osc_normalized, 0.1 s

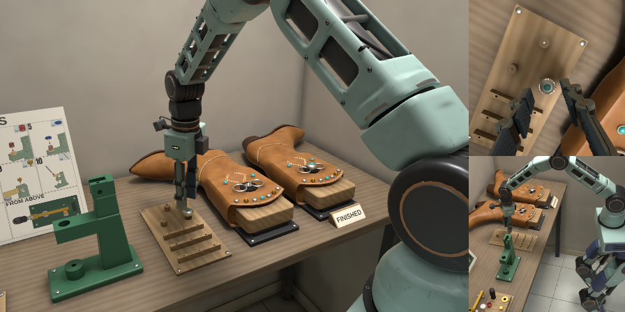R 606 -106 875, 6 0 -100, 40 -91 2, 42. Base. Camera -23 380 1345, 63 -65 -42, -72 -69 0

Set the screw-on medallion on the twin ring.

[0.000, -0.002, -0.004, -0.004, 0.014, 0.010, 0.40, 0.000, 0.000, 0.000]
